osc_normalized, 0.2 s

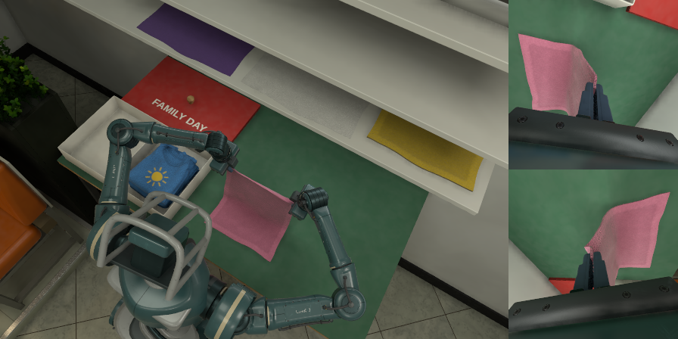R 477 -200 214, 22 28 -94, -97 0 -23, 4. L 477 71 211, 23 -11 -97, 97 0 23, 3. Base. Camera -97 -305 1420, 44 22 -87, 52 -85 5

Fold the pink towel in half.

[0.124, 0.002, -0.110, 0.011, 0.032, 0.000, 1.00, 0.124, -0.003, -0.108, 0.008, 0.031, -0.002, 1.00, 0.000, 0.000, 0.000]
